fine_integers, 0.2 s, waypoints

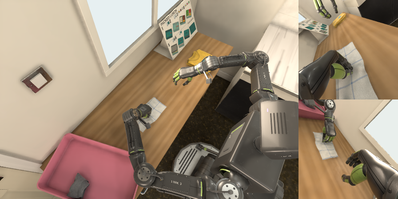R 477 -196 145, 17 12 -98, 80 56 21, 38, tips 15 21 125, 21 73 126, 4 73 125, -12 73 121, -28 75 109. L 545 61 16, -1 -6 -100, 0 100 -6, 0, tips 14 -40 126, 21 -50 125, 4 -48 125, -13 -52 122, -28 -50 109. Base. Camera 275 387 980, 30 -39 -87, -80 -60 -1
47731,-19587,14534,13986,26905,2878,3753,1505,2063,12461,2091,7305,12561,374,7328,12522,-1247,7349,12149,-2784,7533,10946,54487,6052,1622,-54,-31262,944,0,1439,-3970,12550,2148,-4961,12513,403,-4799,12546,-1277,-5166,12158,-2804,-5009,10910,0,0,0

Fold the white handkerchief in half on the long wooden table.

47778,-19606,14500,13987,26908,2875,3781,1465,2099,12466,2154,7355,12556,325,7349,12568,-1242,7356,12199,-2725,7520,10871,54448,6022,1274,-70,-31236,948,0,1591,-5317,12057,2048,-4461,12313,408,-4479,12414,-1273,-4648,12155,-2776,-4978,10899,-15,23,0
